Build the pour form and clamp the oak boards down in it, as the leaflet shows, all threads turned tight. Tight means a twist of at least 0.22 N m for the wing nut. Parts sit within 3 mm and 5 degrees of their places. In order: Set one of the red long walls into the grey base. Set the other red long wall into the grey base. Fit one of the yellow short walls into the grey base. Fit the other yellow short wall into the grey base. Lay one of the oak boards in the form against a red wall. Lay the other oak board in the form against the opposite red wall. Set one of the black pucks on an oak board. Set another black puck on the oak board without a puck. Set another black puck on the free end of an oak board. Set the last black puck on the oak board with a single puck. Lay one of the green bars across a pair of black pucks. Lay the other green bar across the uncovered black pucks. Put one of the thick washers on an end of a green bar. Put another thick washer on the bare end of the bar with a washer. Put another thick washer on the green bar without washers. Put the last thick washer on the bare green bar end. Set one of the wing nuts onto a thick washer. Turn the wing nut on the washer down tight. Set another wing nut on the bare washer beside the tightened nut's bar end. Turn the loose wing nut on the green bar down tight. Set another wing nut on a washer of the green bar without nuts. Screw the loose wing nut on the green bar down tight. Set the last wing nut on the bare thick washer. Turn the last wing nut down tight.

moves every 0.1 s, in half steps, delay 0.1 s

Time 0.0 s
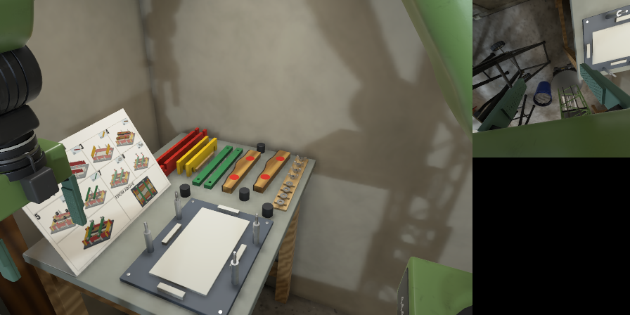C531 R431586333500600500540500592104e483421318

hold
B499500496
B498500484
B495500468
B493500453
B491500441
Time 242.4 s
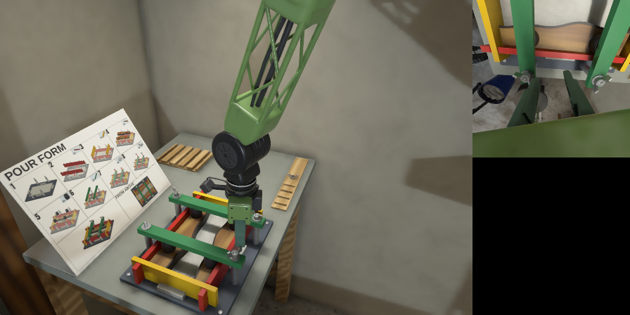C531 R503637385500600500502500600044e542469354

R480500458500468500500
R461500468500468500500
R452500481500468500500
R446500498500468500500
R450500515500468500500
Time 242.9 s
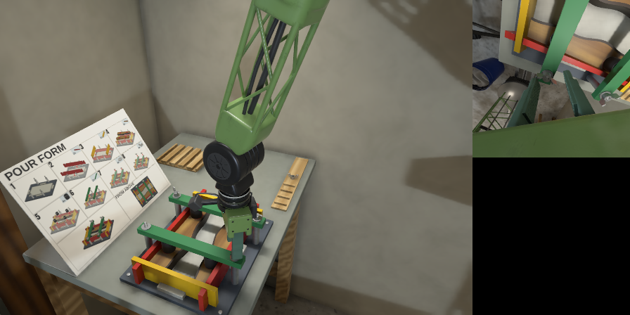C531 R495637378500600500472500596044e536471348

R467500531500468500500
R486500541500470500500
R508500539500470500500
R525500527500468500500
R537500512500468500500
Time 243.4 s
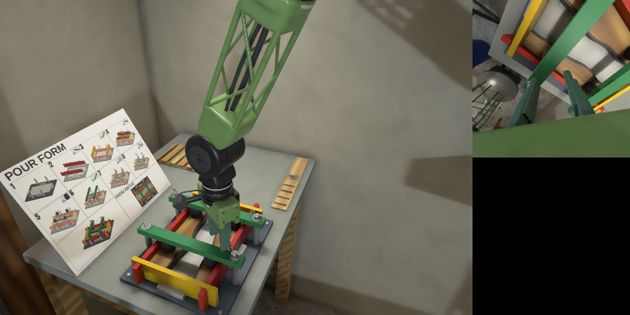C531 R491637385501600500446500584044e537473352

R540500500500468500500
R532500479500468500500
R521500458500468500500
R499500450500468500500
R479500453500470500500
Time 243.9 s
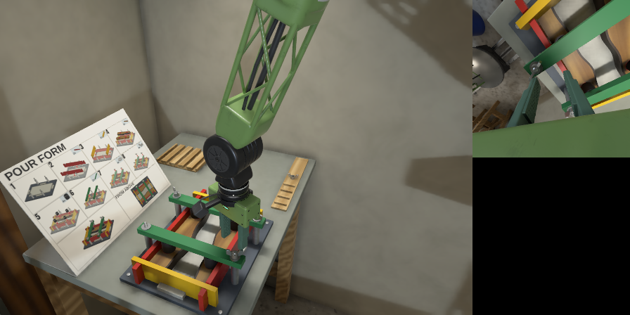C531 R498637381500600500424500565044e538470350

R464500464500482500500
R462500476
R499502494
R537506508
R539514510
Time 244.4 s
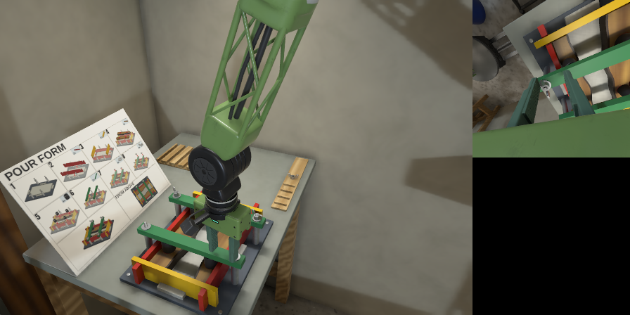C531 R494638375500600500417500556044e536470347

R517524506
R500520502
hold
hold
R500502500500500500460
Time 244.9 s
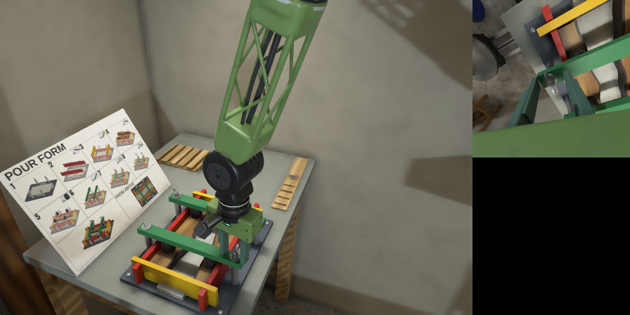C531 R498641376500600500417500556044e536472349

R500502500500500500460
R500500500500500500460
R500500500500500500465
R500500500
hold
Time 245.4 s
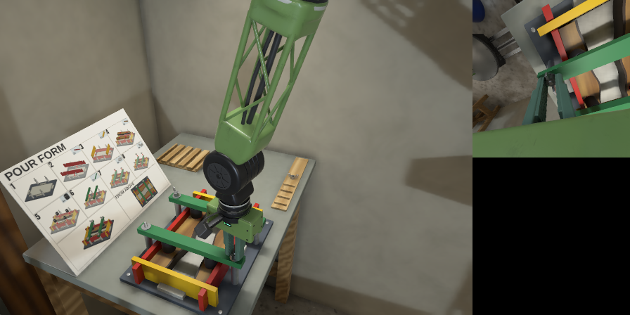C531 R498641376500600500417500556015e536472349

hold
hold
R500500500500534500500
R500500500500568500500
R498500500500582500500
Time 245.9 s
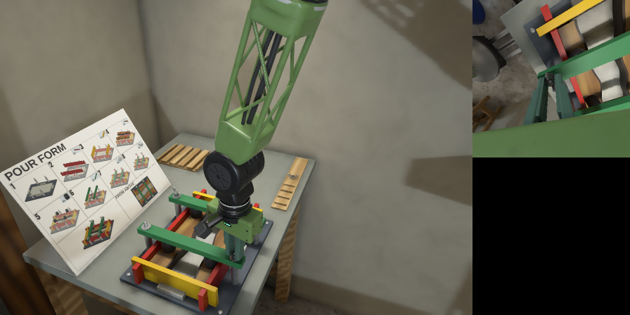C531 R498641376500600500433500574014e536472349

R498500500500582500500
R500500500500582500500
R500500500500582500500
R500500500500582500500
R498500500500584500500
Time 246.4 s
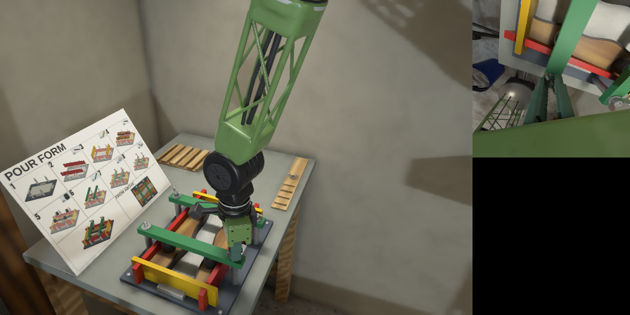C531 R498641376500600500494500600014e536472349

R498500500500584500500
R498500500500582500500
R498500500500576500500
R500500500500570500500
R500500500500560502500
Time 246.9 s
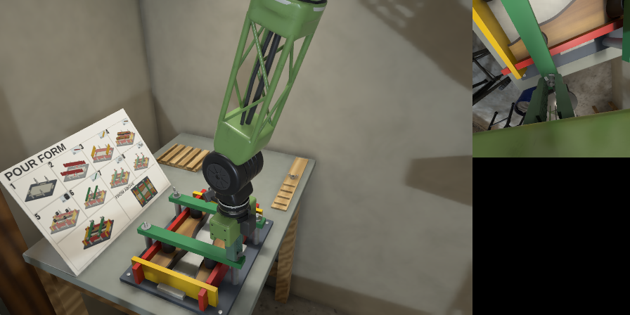C531 R498641376501600500563499578014e536472349

R500500500500552502500
R500500500500550500500
R500500500500546500500
R500500500500536500500
R500500500500526500500
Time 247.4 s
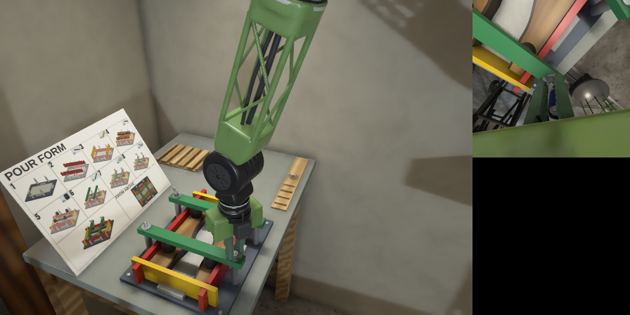C531 R498641376500600500590500543014e536472349

R500500500500520500500
R500500500500518500500
R500500500500518500500
R500500500500520500500
R500500500500520500500
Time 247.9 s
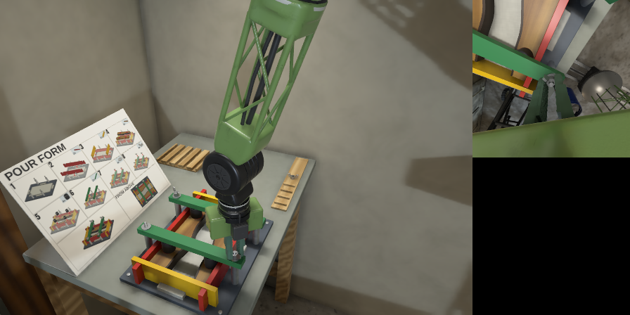C531 R498641376500600500596500529014e536472349

R500500500500496500500
hold
hold
R500500500500498500500
hold
R500500500500498500514
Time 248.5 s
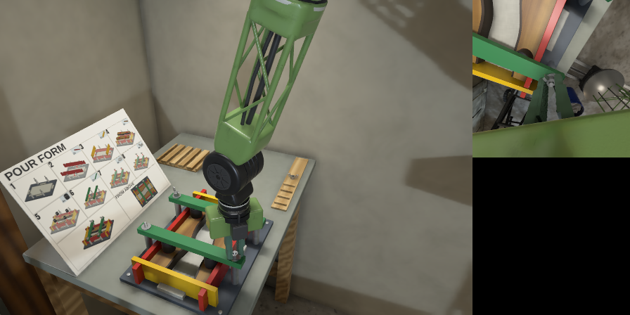C531 R498641376500600500596500529014e536472349

hold
hold
hold
hold
hold
R500484500
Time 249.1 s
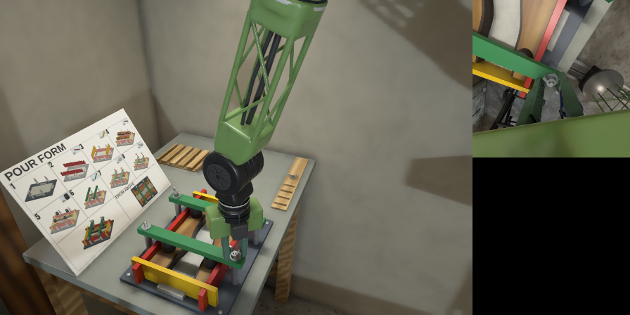C531 R498641376500600500595500530028e536472349

R500466500
R503442506
R508428517500496500500
R520434542500490500500
R531452570500484500503
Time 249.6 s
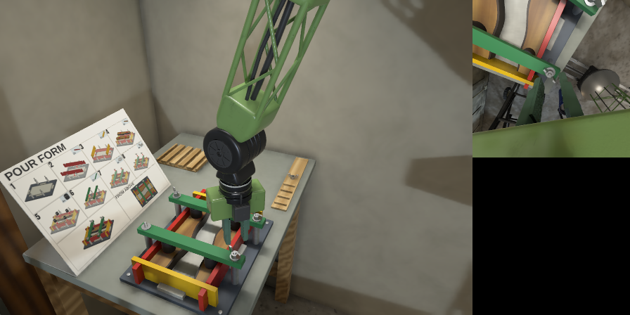C531 R500627380500600501594500533028e543462347

R540484591500482500500
R544508595500480500500
R544520595500478500500
R542522597500478500500
R544522595500478500500
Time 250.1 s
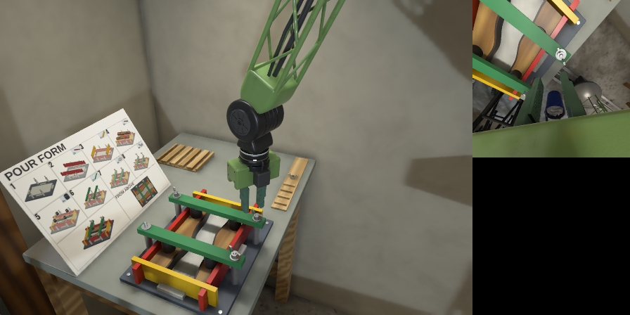C531 R511628405500600500586500550031e554465363

R544522595500480500500
R542522597500480500500
R544522597500478500500
R544522595502478500500
R544522595502478500500
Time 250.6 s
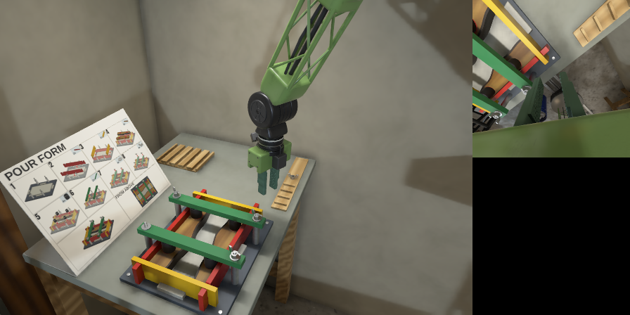C531 R523634431500600500575500566031e563474380

R542522595500480500500
R542522597500480500500
R544522595502478500500
R544520597502478500500
R544522597500480500500
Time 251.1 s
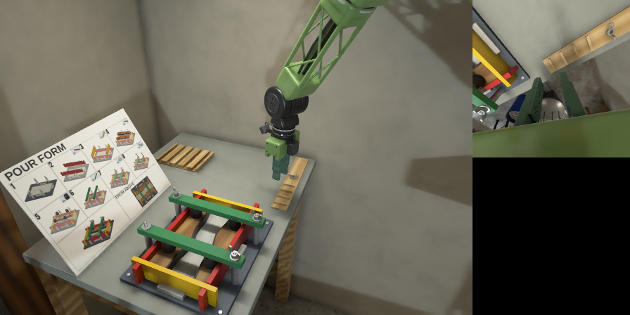C531 R534639456500600500560500580031e573486395

R542522597500480500500
R542522595502478500500
R542522593502478500500
R539534583502482500500
R531544568502486500500
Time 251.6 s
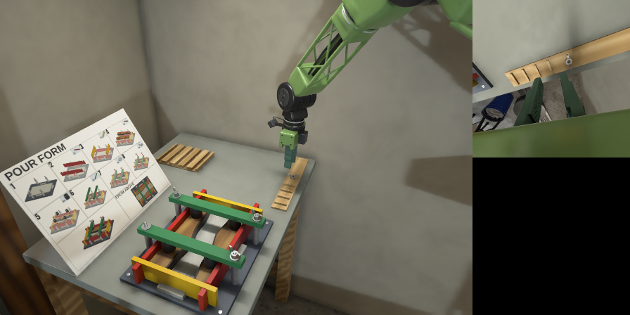C531 R546646481500600500544500590031e583501407

R518544542502490500500
R508536519
R502522504
R498508500500500500500
hold
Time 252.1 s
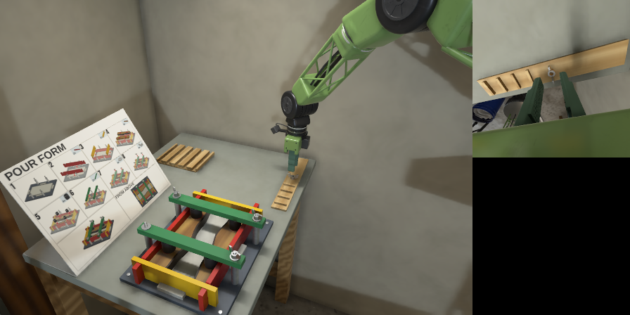C531 R548654486500600500540500592031e584510412

hold
R500500500
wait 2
R502512498500500500493
R506524497500498500500
R506536497
R504538498
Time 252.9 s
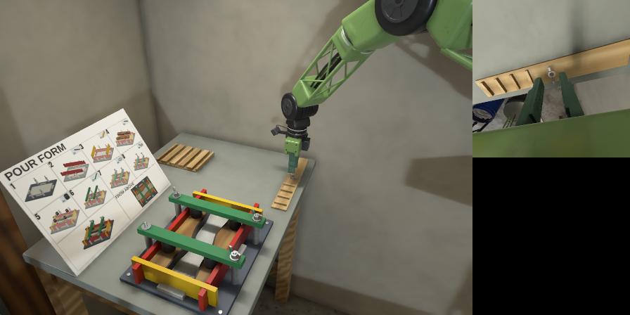C531 R549657486500600500539500592024e584512412

R500536500
R500528500
R500516500
hold
hold
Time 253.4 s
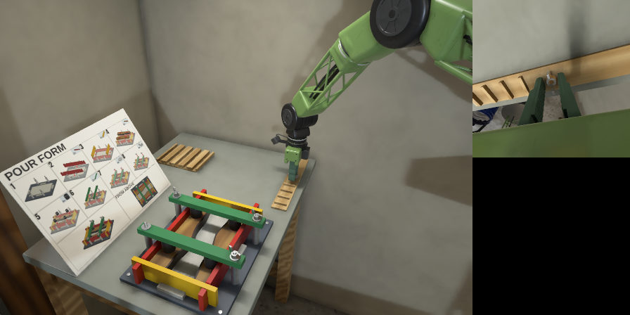C531 R549664486500600500539500592024e584517414

R500500500500500500476
hold
R500500500
hold
hold
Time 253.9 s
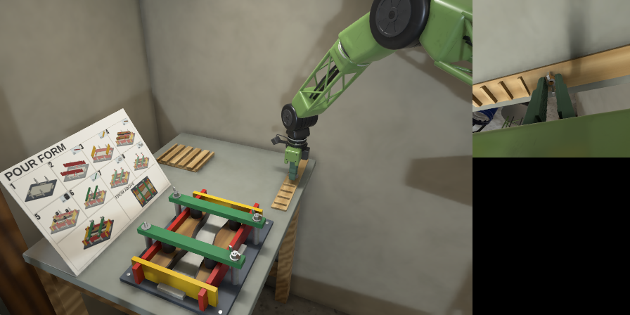C531 R549664486500600500539500592015e584517414

hold
R498482498
R494464495
R474448479
R452446463
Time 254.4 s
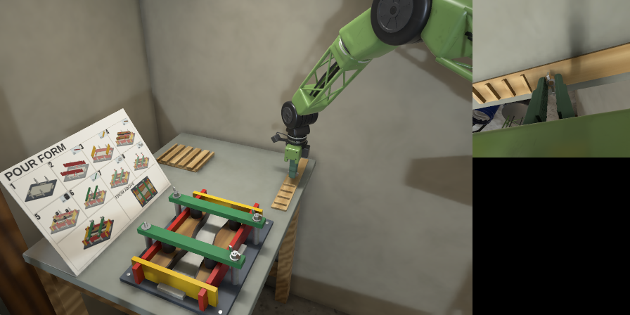C531 R548659485500600500539500592015e583512411

R432454444
R420466437
R415474430
R413474430
R413472430
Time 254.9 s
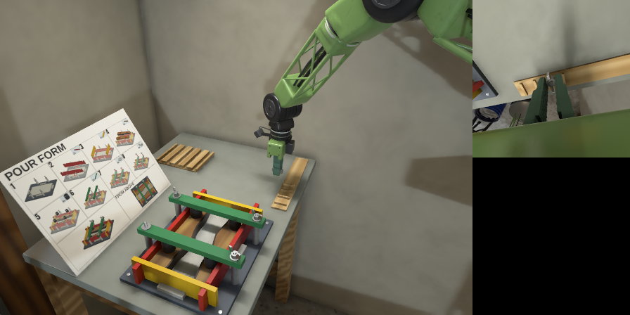C531 R528649469500600500539500592015e569501400

R413474430
R413474432
R415472430
R415474430
R415474430500502500500
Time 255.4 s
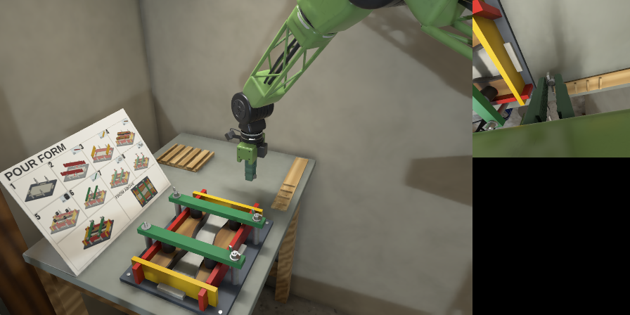C531 R506642451500600500539500592015e555495386

R413474432
R413472432
R415474430
R415474430
R415474430
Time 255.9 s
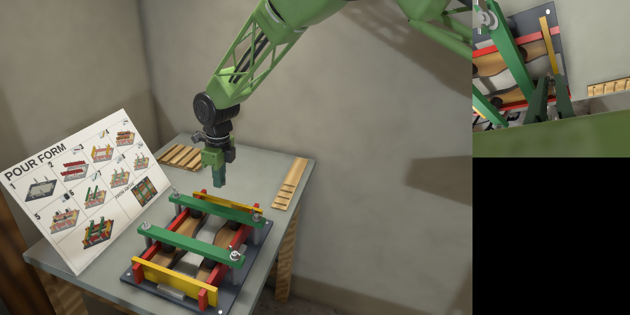C531 R480634431500600500540500592015e542492372

R413474432
R413474432
R415474430
R415474430
R415474432
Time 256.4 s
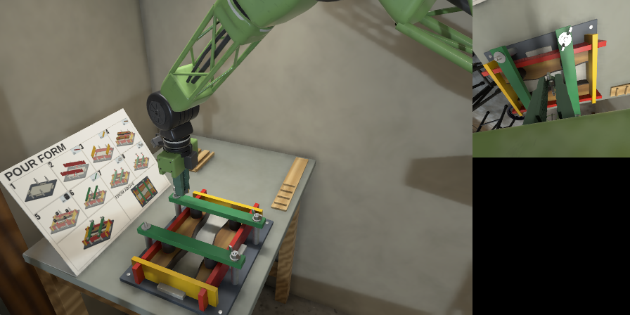C531 R460628414500600500540500592015e530492358

R419488435
R428502442
R454520463
R479530486
R496522500
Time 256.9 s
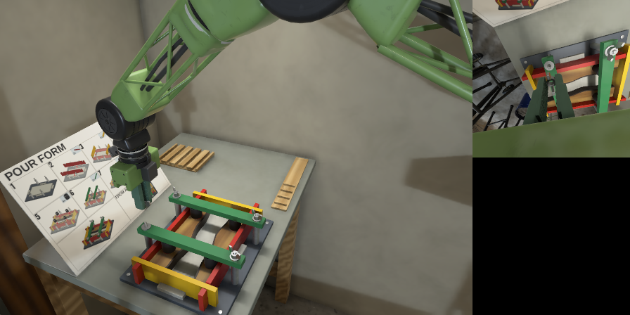C531 R442628400500600500540499592015e521497350

hold
hold
R502500500
hold
R500500500
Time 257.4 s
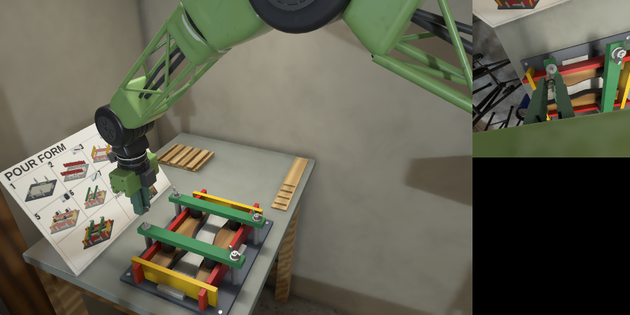C531 R442630400500600500540500592015e521498350

hold
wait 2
R500514500
R500528500
R500538500
R500536502
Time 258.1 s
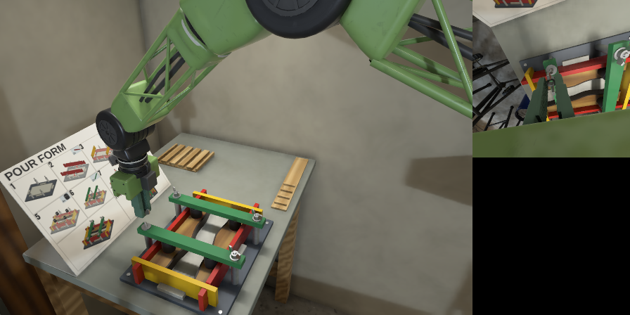C531 R442634400500600500540500592015e520501351

R500528500
R500520500
R500508500
R500502500
hold
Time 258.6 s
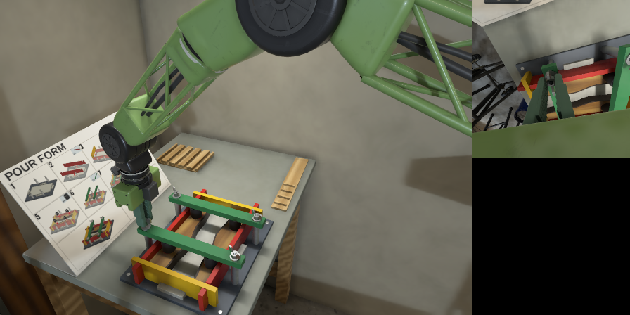C531 R442639401500600500540500592015e519504351

hold
R500506500
R500510500500506500500
R500510500500536500500
R500504500500566500500
R500504500500582500500
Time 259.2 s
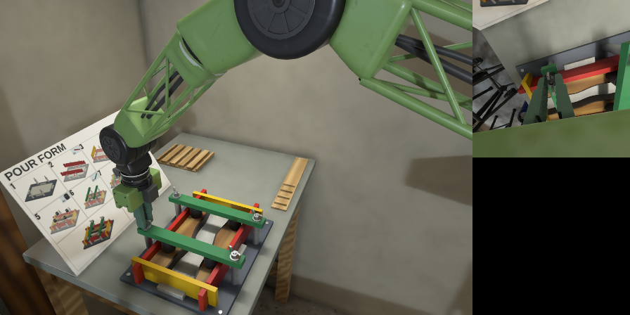C531 R442640400500600500561500579015e518505351

R500504500500586500500
R500504500500586500500
R500504500500586500500
R500502500500586500500
R500502500500586502500
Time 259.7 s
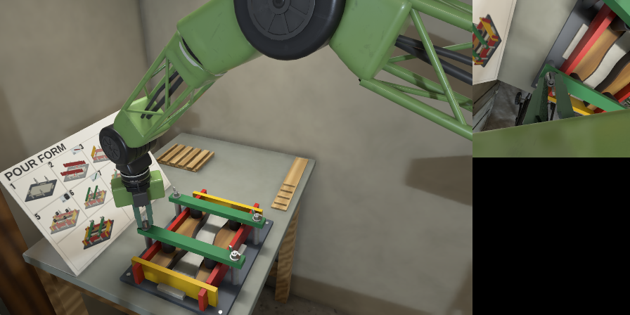C531 R442640400500600500599500513015e518505351

R500502500500586502500
R500504500500580500529
R500504500500552500500
hold
R500498500
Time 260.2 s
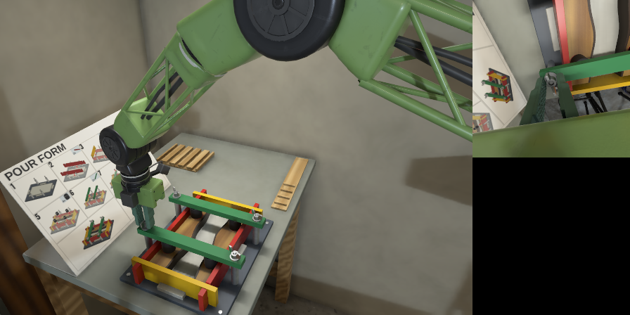C531 R442641400500600500591500460040e518506351

hold
hold
hold
hold
R508486497
R516476498500498500500
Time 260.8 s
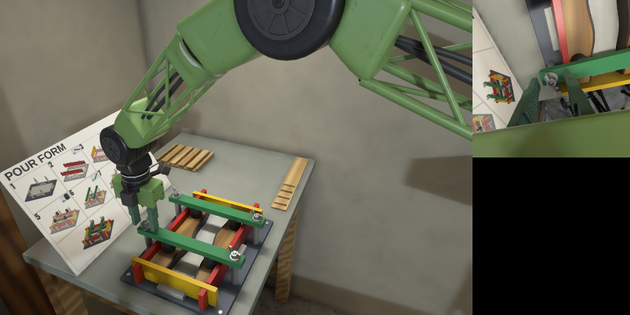C531 R443640400500600500592500460044e519504351

R523478515500488500500
R527494533500476500500
R537502528500468500500
R546498507500466500500
R536496482500468500500
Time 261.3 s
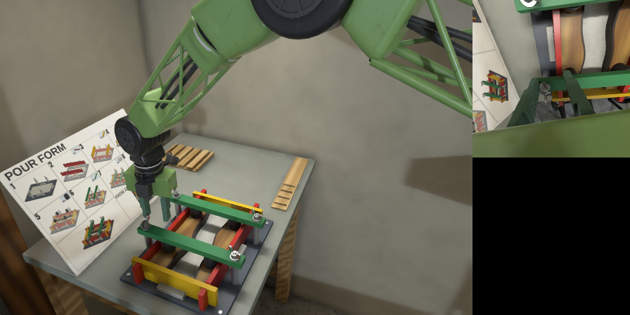C531 R451637404500600500598500480044e524498354

R520500468500468500500
R505502458500468498500
R494500459500468498500
R475498471500468500500
R459500490500468500500
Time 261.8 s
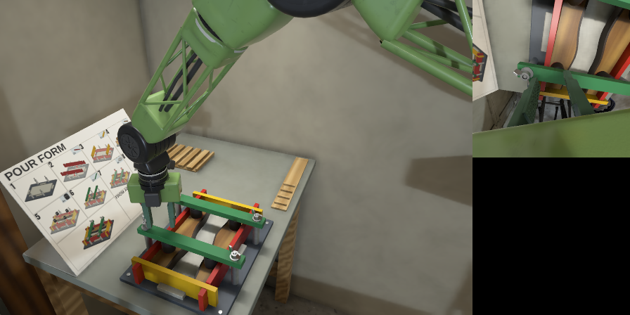C531 R451637396500600501599500513043e522494350

R456502515498468500500
R462500536498468500500
R473500549500468500500
R482500552502468502500
R505502551500468502500
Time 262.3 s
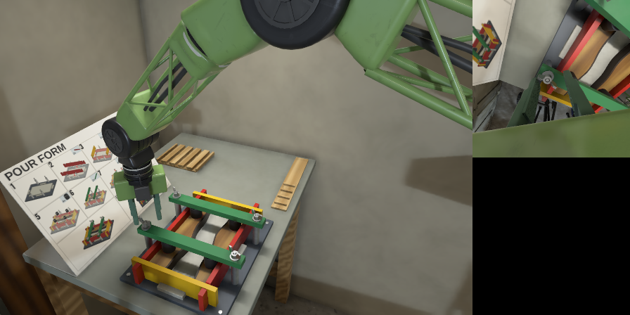C531 R443637406500600500591500541044e520504353

R526500543500470500500
R536498520500470500500
R538500498502468500500
R536500482502468500500
R527500471500468500500
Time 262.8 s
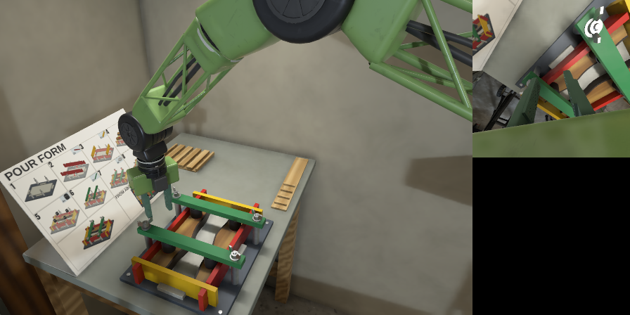C531 R452637407500600500575500566044e524500356

R506500462500468500500
R484498462500468498500
R463500474500468498500
R450500493498468500500
R447502508498468500500
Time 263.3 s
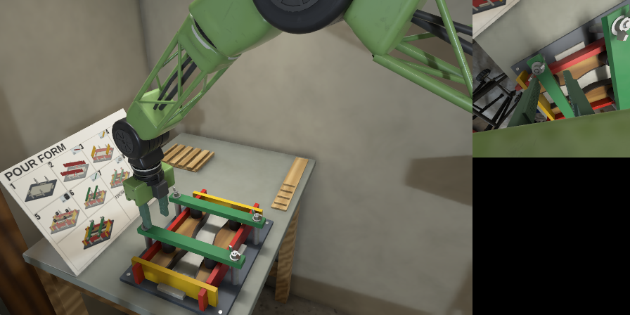C531 R445637402500600500553500585044e521500352

R451500521500468500500
R464502536500468500500
R483500548500468502500
R507500545500470502500
R525500533502470502500
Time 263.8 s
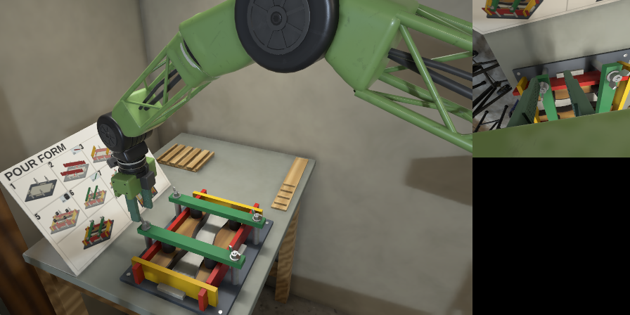C531 R440637410500600499528500596044e519510356

R535498516502468500500
R536500502500468500500
R532500481500468500500
R522500466500468500500
R499498456500468498500
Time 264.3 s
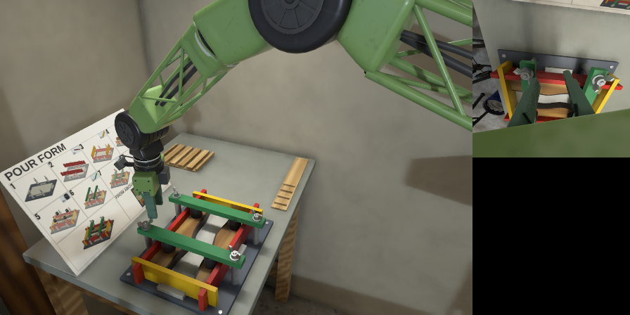C531 R448637409499600500499500600043e523503356

R478500457500468498500
R461500468500468500500
R452500483500468500500
R448500498498468500500
R450502513500468500500
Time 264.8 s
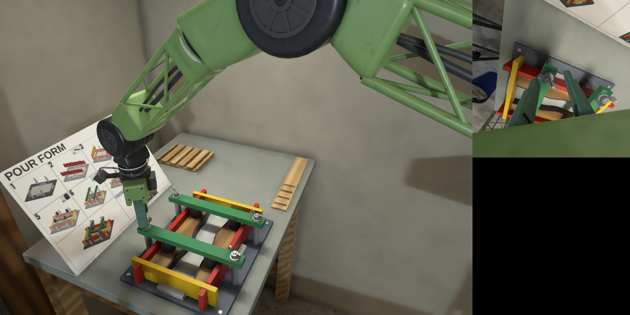C531 R438637402500600500470500595044e518507351

R467502531500468500500
R486500541500468502500
R508500539500470502500
R525500529500470502500
R535498514502468500500
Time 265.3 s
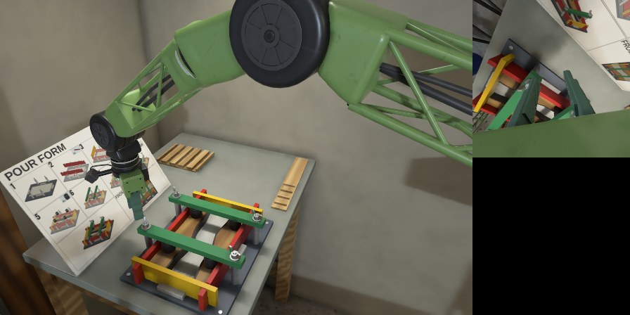C531 R436637410500600499444500583044e518514356

R540500500502468500500
R535500476500468500500
R523500458500468500500
R499498452500468498500
R477498453500470498500
